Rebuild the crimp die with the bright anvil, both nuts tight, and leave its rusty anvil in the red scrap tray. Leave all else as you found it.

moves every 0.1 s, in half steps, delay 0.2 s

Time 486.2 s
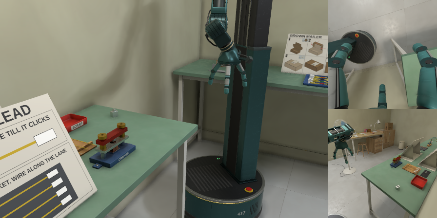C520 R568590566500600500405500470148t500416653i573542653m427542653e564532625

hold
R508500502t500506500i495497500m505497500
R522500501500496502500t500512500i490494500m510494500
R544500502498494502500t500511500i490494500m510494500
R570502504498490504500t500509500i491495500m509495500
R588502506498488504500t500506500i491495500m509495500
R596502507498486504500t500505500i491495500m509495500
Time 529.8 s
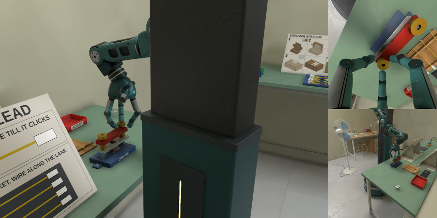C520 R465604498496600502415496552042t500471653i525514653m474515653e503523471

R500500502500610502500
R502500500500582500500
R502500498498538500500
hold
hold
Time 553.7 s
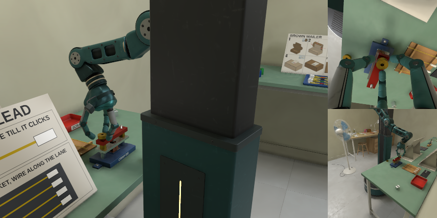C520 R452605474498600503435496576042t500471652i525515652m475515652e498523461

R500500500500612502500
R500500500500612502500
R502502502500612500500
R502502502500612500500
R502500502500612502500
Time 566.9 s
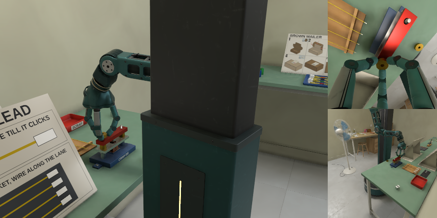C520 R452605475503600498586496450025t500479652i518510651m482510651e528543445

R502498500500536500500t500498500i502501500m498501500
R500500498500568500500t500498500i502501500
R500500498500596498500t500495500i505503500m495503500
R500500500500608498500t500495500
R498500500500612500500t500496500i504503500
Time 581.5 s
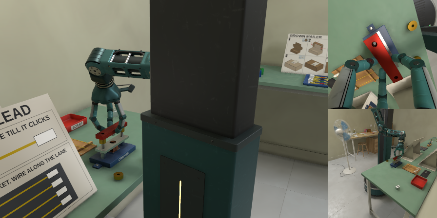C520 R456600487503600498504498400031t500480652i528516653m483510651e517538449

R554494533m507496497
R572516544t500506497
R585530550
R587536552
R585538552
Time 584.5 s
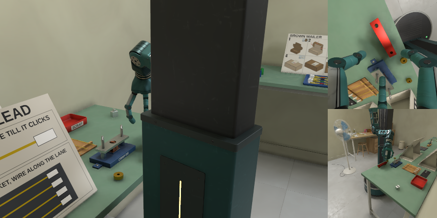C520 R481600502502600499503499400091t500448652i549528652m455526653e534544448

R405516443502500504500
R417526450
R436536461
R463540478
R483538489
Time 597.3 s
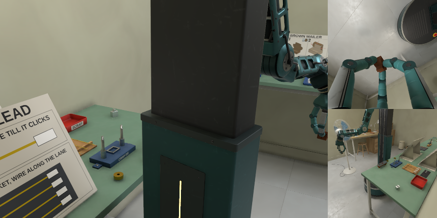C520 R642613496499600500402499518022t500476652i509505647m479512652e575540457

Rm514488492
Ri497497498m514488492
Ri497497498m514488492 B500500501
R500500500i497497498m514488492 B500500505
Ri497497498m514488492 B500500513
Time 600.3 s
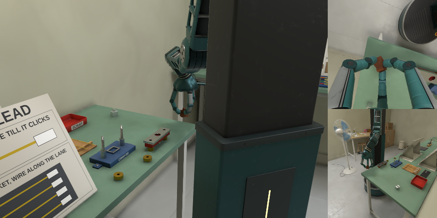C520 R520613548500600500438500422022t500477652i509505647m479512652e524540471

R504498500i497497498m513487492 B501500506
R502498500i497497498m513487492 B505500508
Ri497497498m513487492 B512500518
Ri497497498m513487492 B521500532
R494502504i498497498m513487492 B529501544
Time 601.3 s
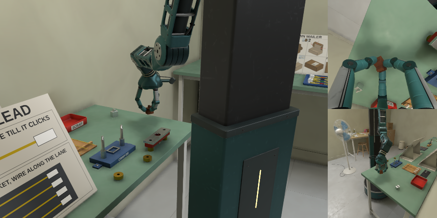C520 R478613558499600500460500408022t500477652i509505647m479512652e501540485

Ri497497498m513486492 B550503576
Ri497497498m513486492 B549504576
Ri497497498m513486492 B547503572
Ri498497498m513486492 B542503564
Ri498497498m513486492 B537502556
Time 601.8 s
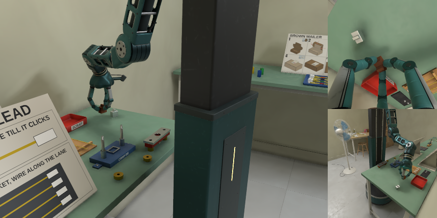C520 R428613558500600500487500401022t500477652i509505648m479512652e471540494

Ri498497498m513486492 B531502546
R504498500i498497499m513486492 B523501534
Ri498497499m513486492 B515501523
R506496500i498497499m513486492 B507501511
R506496500i498497498m513486492
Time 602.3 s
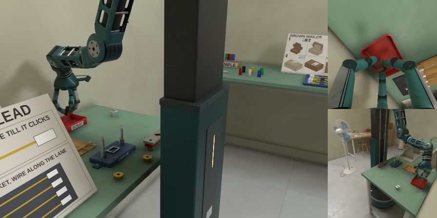C520 R401613553500600500503500400022t500477652i509505648m479512652e453540496

Ri498497498m513486492
Ri498497498m513486492
Ri498497499m513486492
Ri498497499m513486492
Ri498497499m513486492
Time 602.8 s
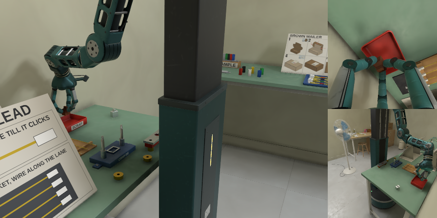C520 R401612552500600500504500400022t500477652i509505647m479512652e453540496

Ri498497498m513486492
Ri498497498m513486492
Ri498497498m513486492
Ri498497499m513486492 B500500500
R496508498i498497499m513486492
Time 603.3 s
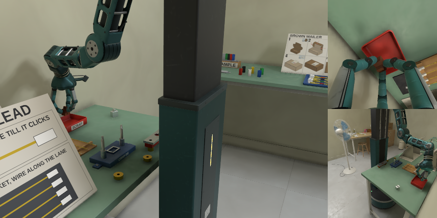C520 R401613552500600500504500400022t500477652i509505647m479512652e453540496

R492520494i498497499m513486492
R494536496i498497498m513486492
R498546498i498497498m513486492
R500542500i498497498m513486492
R500528500i498497499m513486492
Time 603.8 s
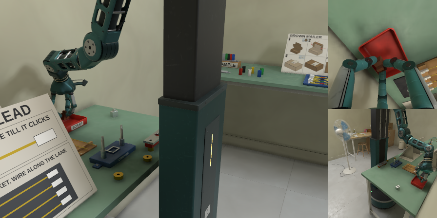C520 R399620552500600500504500400022t500477652i509505648m479512652e450539498

R500512500i498497499m513486492
Ri498497499m513486492
Ri498497498m513486492
Ri498497498m513486492
R500500500t500511496i498498499m512489494
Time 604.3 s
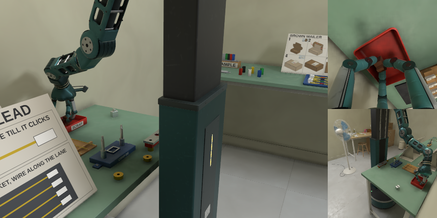C520 R400624551500600500504500400022t500477652i509505648m479512652e449538499

Rt500504499i499499500m505495498
Rt500499500i501500500m499500500
R500498500i501501500
Rt500499499i502501500m499501499
Rt500498499i503502500m499501499
R500498500t500496500i505503501m496502500
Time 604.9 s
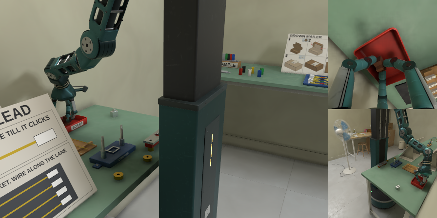C520 R400624552500600500504500400026t500474652i510506648m477513652e449538499

R500488500t500489500i515509503m490506500
R500474500t500485501i521512504m487507501
R502460502t500485500i521512503m487507500
R506454502t500491500i515509502m492504500
R523466513500506500500
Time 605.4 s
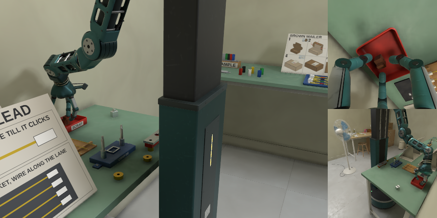C520 R399618552499600500504500400060t500459652i530517652m466520653e451539497

R543482526500510500500
R564496539500514498500i502501500
R579502548500518500500
R587506552500520500500
R589506552500520500500
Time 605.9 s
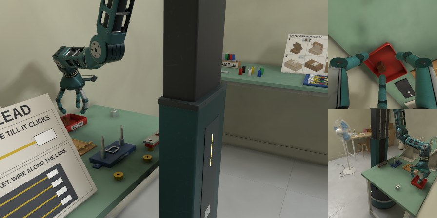C520 R413614559499600500493500400072t500455652i538522652m462522652e458541497

R589504554500520498500
R589504554500520498500
R585506552502520500500
R581506548502520500500
R562502537500516498500
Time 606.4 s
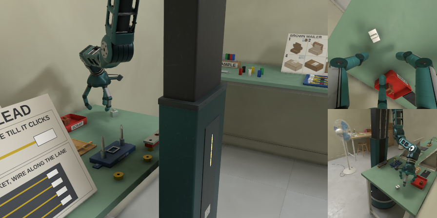C520 R437615573499600499475499403072t500455652i538522652m462522652e465542501

R541500524500510498500
R521500511
hold
R500500500
hold
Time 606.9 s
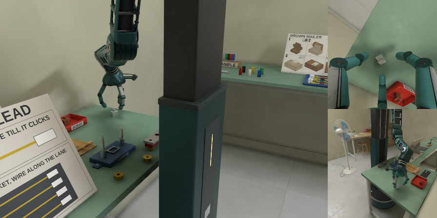C520 R447616579500600499467499406072t500455652i538522652m462522652e467541504

hold
hold
R498518498t500504500i496498500m504498500
R496536496t500510500i491495500m509495500
R496542496t500512500i490494500m510494500
R498536498t500512500i490494500m510494500
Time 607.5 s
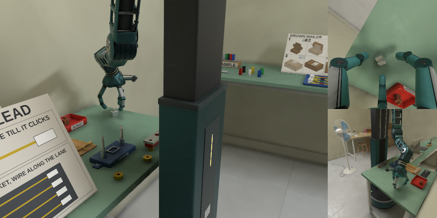C520 R446620579500600499467499406065t500459652i535520652m465520652e466540505

R500522500t500512500i490494500m510494500
Rt500511500i490494500m510494500
R500500500t500512500i490494500m510494500
Rt500501500i489494500m511494500
Rt500503498i498499498m505497497
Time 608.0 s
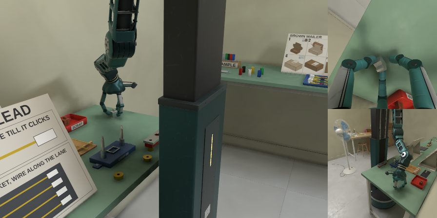C520 R446625579500600500467500406032t500476653i520512653m478513653e465539508

Rt500508496i494497496m511494494
Rt500515493i490494492m514492490
Rm515491492
Rt500515494i492495496m516490492
R500496500i496498498
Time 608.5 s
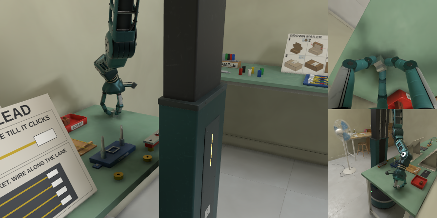C520 R446625579500600500467500406023t500476652i510506647m480512652e465540507

R500480500502502500500m516490492
R500462500502504500500t500512496i499499500m514491494
R506434498500518500500t500510497i501500501m511492495
R512412495498536500500t500511496m511492495
R516402493500546500500t500512495i498498499m513491494
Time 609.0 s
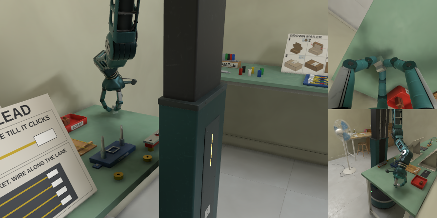C520 R447617579500600500461500408023t500476653i510506648m479512652e466541504

R516406493500548500500t500514494i496497497m515490492
R512428495498538500500t500515494i494496497m516489492
R508454500498524500500i495497497m516489492
R504480500i496497498m516489492
R502492500t500514494m516489492
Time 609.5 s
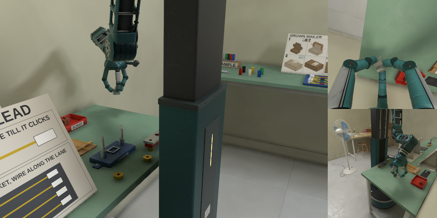C520 R450596577499600501432500427022t500477653i509505648m479512652e466541504

Rm516489492
Rm516488492
Rm516488492
Rm516488492
R500500500m516488492
Ri496497498m516488492
R500500500i496497498m516488492
Rm516488492
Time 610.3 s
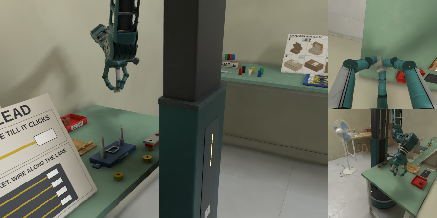C520 R450596577499600500431500427022t500477653i510506648m479512653e466541504

Ri496497497m516488491
Ri496497497m516488491
Ri497497497m516487491 B497500501
Ri497497498m515487492 B490500506
R502498500500502500500i497497498m515487491 B479500512
Ri497497498m515487491 B467499519
Ri497497498m515487491 B457499525
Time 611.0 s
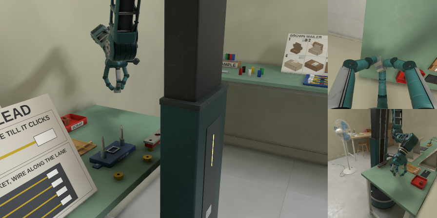C520 R451596576500600500432500427022t500477653i510506648m479512653e469541502

Ri497497498m515487492 B449499528
R504498496i497497498m515487492 B442498531
Ri497497498m515487492 B437498535
Ri497497498m515487492 B435498536
Ri497496498m515487491 B434498536
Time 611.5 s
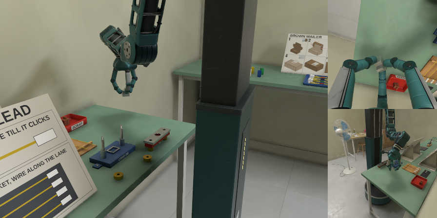C520 R464596559500600500439500421022t500477653i510506648m479512652e491541487

Ri497496498m515486491 B435498536
Ri497496498m515486491 B437498534
Ri497496498m515486491 B443498531
R498500502i497496498m515486491 B450498527
Ri497496498m515486491 B459499521
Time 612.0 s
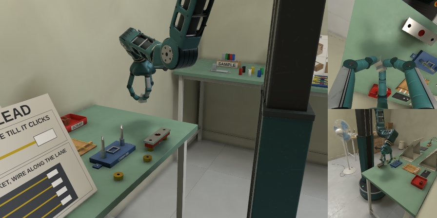C520 R485596539499600500450500413022t500477653i510506648m479512652e520541472

Ri497497498m515486491 B469499515
R496500502i498497498m514486491 B480499510
R496500502i498497498m514486491 B491499505
Ri498497498m514486491 B499499507
Ri498497499m514486492 B501499519
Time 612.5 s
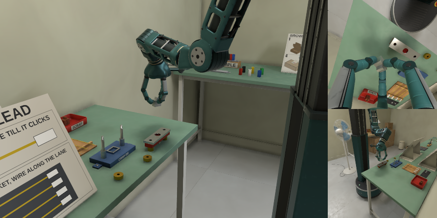C520 R496595531499600500456500410022t500477653i510506648m480512652e533541467

Ri498497499m514486492 B501499535
Ri498497499m514486492 B500499549
R502498496i498496498m514486491 B500499561
R500498496500498500500t500515493i498496498m514486491 B500499568
Ri498496498m514486491 B500499571
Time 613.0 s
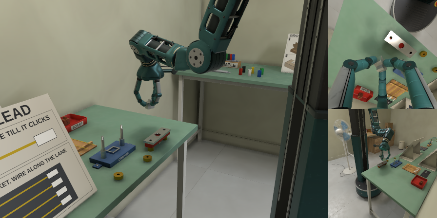C520 R485596522500600500466500406023t500477653i510506648m479512652e529541461

Ri498497499m514486492 B500499572
Ri498497499m514486492 B500499570
Ri498497499m514485492 B500499563
Ri498496498m514485491 B501499553
Ri498497498m514485491 B501499541
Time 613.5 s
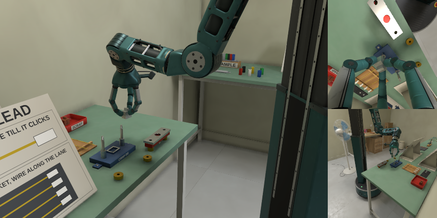C520 R467596496500600500493500400022t500477652i510506648m479512652e526541449

Ri498497498m514485491 B500499527
R500500502i498497499m514485492 B500499512
R502498504i498497499m514485492
Ri498497499m514485492
R500500500500502500500i498497498m514485491
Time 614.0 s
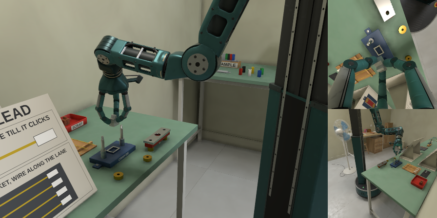C520 R462596484500600500504500400022t500477652i510506648m479512652e525541445

Ri498497498m514485491
Ri498497498m514485491
R500498500i499497499m514485492
Ri499497499m514485492
Ri499497499m514485492
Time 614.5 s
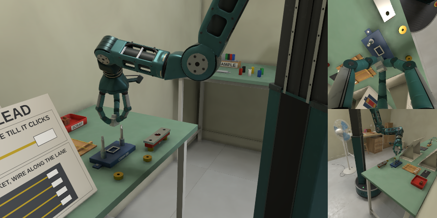C520 R462596484500600500503500400022t500477652i510506648m479512652e525541445

Ri499497499m514485492
R500500500i499497499m514485492
R498514500i499497499m514485492
R496534500i499497499m514485492
R494562502i499497499m514485492
R492582502i499497499m514485492
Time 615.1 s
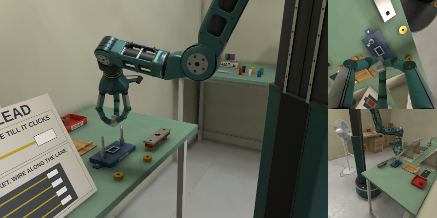C520 R462598485500600500503500400023t500477652i510506648m479512652e524540445

R492574502i499497499m514485492
R494550500i499497499m514485492
R498524500i499497499m514485492
Ri499497499m514485492
Ri499497499m514485492
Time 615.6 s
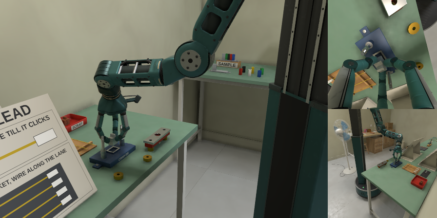C520 R460615485500600500503499400023t500477652i510506648m479512652e520539447

Ri499497499m514485491
R500502500i499497499m514485491
R498510502i499497499m514484491
R496518502502502500500i499497499m514485492
R496514502i499497499m514484492
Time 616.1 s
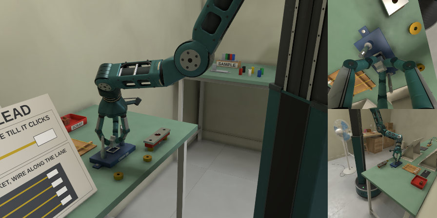C520 R460616485500600500503500400023t500477652i510506648m479512652e520538447

Ri499497499m514484492
Ri499497499m514484491
Ri499497499m514484491
Ri499497499m514484491
R502500498t499514494i499497499m514484491
Rt499514494i499497499m514484491
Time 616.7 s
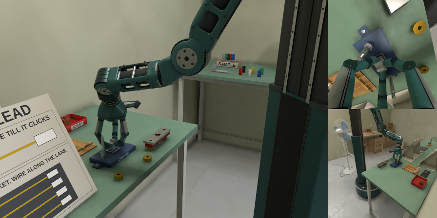C520 R459618485500600501502501400023t500477652i510506648m479512652e518538447

R502504500t499514494i499497499m514484491
R502506500t499514494i499497499m514484491
R500510500t499514494i499497499m514484491
R500512500t499514494i499497499m514484491
Rt499514494i499497499m514484491
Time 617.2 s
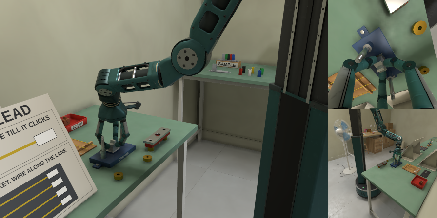C520 R459619485500600501502501400023t500477652i510506648m479512652e518538447

Rt499514494i499497499m514484491
R502500498t499514494i499497499m514484491
Rt499514494i499497499m514484491
Rt499512495i499498499m512489493
Rt500505498i500499500m504495498
Rt500499500i501500500m499500500
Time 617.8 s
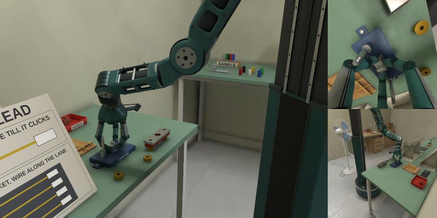C520 R460620485500600501502501400023t500477652i510506648m479512652e518537447

R500498500t500499500i501501500
Rt500498500i502501500m499501500
Rt500498500i503502501m498501500
R500498500t500495500i507504501m496502500
R500484500t500490500i515509503m491505500
R500466500t500486500i520511503m488507500
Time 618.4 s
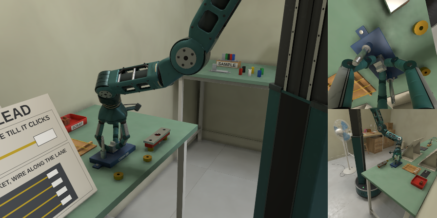C520 R460620485500600501502501400029t500473653i512507649m476514653e518537447

R500438500t500483500i522512503m485509500
R504418502t500483500i521512502m484509500
R517424511t500487500i516509501
R533446524
R556472543
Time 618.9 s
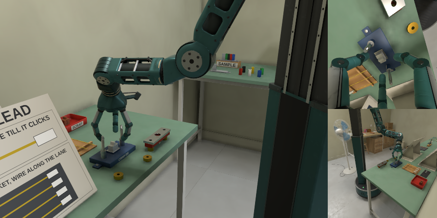C520 R460606486499600501502501400078t500451653i539523653m458524653e524540446

R577490558498498498500
R589498566
R592502567500498500500
R583506560
R571512550
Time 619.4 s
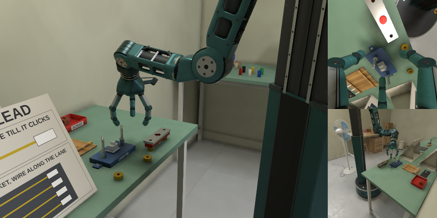C520 R479600499500600499503499400089t500447653i546526653m454526653e536544446

R548534536
R529560523
R512562509
R504548504500500500500
R500526500
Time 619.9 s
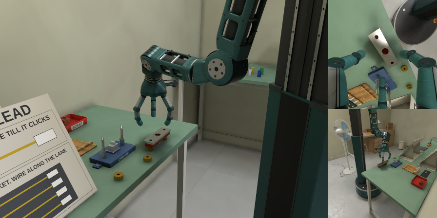C520 R493610510500600499504499400090t500447653i546527653m454526653e541544447

hold
hold
hold
R500512500t500505500i496498500m504498500
R498522500502498500500t500510500i491495500m509495500
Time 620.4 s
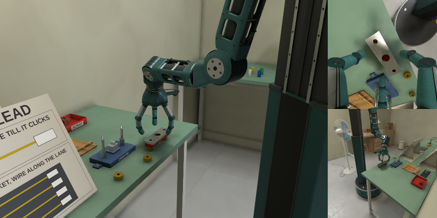C520 R493614510500600499504499400090t500447653i546527653m454526653e541544447

R498526500t500512500i490494500m510494500
R500524500t500512500i490494500m510494500
R500516498t500513500i489494500m511494500
Rt500513500i489494500m511494500
R500500500t500508500i496497500m511494500
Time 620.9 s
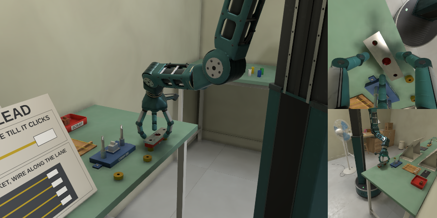C520 R493620510500600500505500400064t500460653i535520653m465520653e540544448

Rt500501498i496498498m502499498
Rt500503497i490494496m505497497
Rt500505497i486492495m507496496
Ri487493496m507496497
Rt500507498i486492495m509496497
